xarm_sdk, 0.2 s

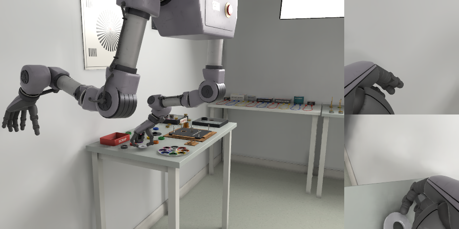R 409 -194 10, 0 0 -100, 73 68 0, 23, tips 15 20 108, 23 72 109, 5 44 69, -11 40 61, -27 38 56. L 511 318 190, 0 0 -100, -100 0 0, 96, tips 15 12 123, 26 -105 124, 5 -106 125, -16 -106 122, -40 -102 103. Base. Camera -478 850 434, 55 -81 -19, -83 -56 0
right.set_servo_cartesian([409.0, -194.0, 10.5, 180.0, -0.2, 132.8])
right.set_gripper_position(202)
right.move_thumb(15.0, 20.1, 108.2)
right.move_index(23.2, 72.2, 109.5)
right.move_middle(5.0, 43.8, 69.1)
right.move_ring(-11.4, 40.3, 60.8)
right.move_little(-27.1, 37.7, 56.0)
left.set_servo_cartesian([511.5, 317.6, 190.1, -180.0, 0.0, -90.0])
left.set_gripper_position(850)
left.move_thumb(15.0, 12.0, 123.1)
left.move_index(25.9, -105.4, 124.4)
left.move_middle(5.0, -106.2, 125.3)
left.move_ring(-16.1, -106.3, 121.7)
left.move_little(-39.7, -102.0, 103.2)
base.move(0.0, 0.0, 0.0)

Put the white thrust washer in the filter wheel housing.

right.set_servo_cartesian([398.1, -232.2, 30.4, 180.0, -0.2, 113.8])
right.set_gripper_position(71)
right.move_thumb(15.4, 24.3, 107.3)
right.move_index(22.7, 67.7, 108.4)
right.move_middle(5.0, 43.8, 66.5)
right.move_ring(-11.4, 40.8, 58.7)
right.move_little(-27.1, 37.7, 54.4)
left.set_servo_cartesian([511.5, 317.4, 190.1, -180.0, 0.0, -90.0])
base.move(0.0, -0.1, 0.0)
